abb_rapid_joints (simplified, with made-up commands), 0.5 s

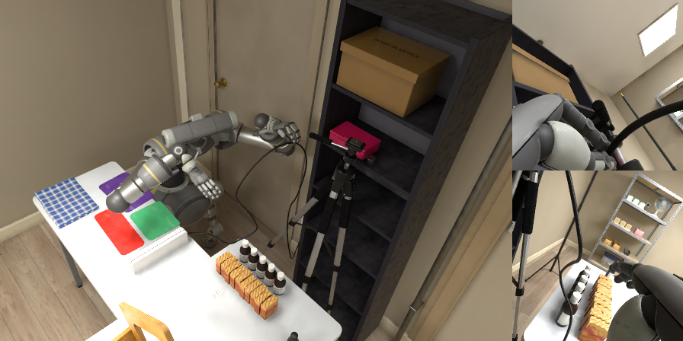R joints 148 62 -54 138 -104 94 -100, 627 -166 1058, 29 23 -93, 96 -9 27, 81, tips 13 8 104, 21 115 87, 4 114 95, -14 115 89, -26 87 87. L joints 132 29 -34 115 10 -83 47, 784 140 1255, 92 -5 -40, -40 -10 -91, 0, tips 12 -28 106, 18 -41 105, 2 -39 106, -10 -38 102, -23 -40 92. Torso joints 38. Camera 1652 -919 2293, -53 53 -66, 67 74 4
T_ROB_R: MoveAbsJ [148.1,62.3,-53.9,137.6,-104.0,93.9,-100.2], v10, fine, tool0;
T_ROB_R: g_MoveTo 80.6;
T_ROB_R: Set_thumb [12.7,7.5,104.2];
T_ROB_R: Set_index [21.4,115.2,87.0];
T_ROB_R: Set_middle [3.6,114.3,95.5];
T_ROB_R: Set_ring [-13.7,114.7,88.5];
T_ROB_R: Set_little [-25.6,86.5,86.6];
T_ROB_L: MoveAbsJ [132.1,29.0,-33.6,114.8,10.3,-82.8,46.7], v10, fine, tool0;
T_ROB_L: g_MoveTo 0.0;
T_ROB_L: Set_thumb [12.2,-28.4,106.1];
T_ROB_L: Set_index [18.0,-41.5,105.3];
T_ROB_L: Set_middle [1.9,-39.2,106.1];
T_ROB_L: Set_ring [-10.4,-38.1,102.0];
T_ROB_L: Set_little [-23.3,-40.1,92.2];
Set_torso [37.6];

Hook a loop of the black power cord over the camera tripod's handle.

T_ROB_R: MoveAbsJ [148.3,62.3,-53.9,137.6,-103.9,93.9,-100.1], v10, fine, tool0;
T_ROB_R: Set_thumb [12.7,7.7,104.2];
T_ROB_R: Set_index [21.3,115.5,86.7];
T_ROB_R: Set_middle [3.6,118.1,93.8];
T_ROB_R: Set_ring [-13.6,116.8,86.3];
T_ROB_R: Set_little [-27.3,89.9,84.4];
T_ROB_L: MoveAbsJ [136.3,28.6,-35.2,110.4,6.3,-79.4,44.3], v100, fine, tool0;
T_ROB_L: Set_thumb [14.8,-53.8,96.6];
T_ROB_L: Set_index [16.4,-30.2,100.8];
T_ROB_L: Set_middle [3.9,-32.5,102.1];
T_ROB_L: Set_ring [-10.4,-38.5,101.7];
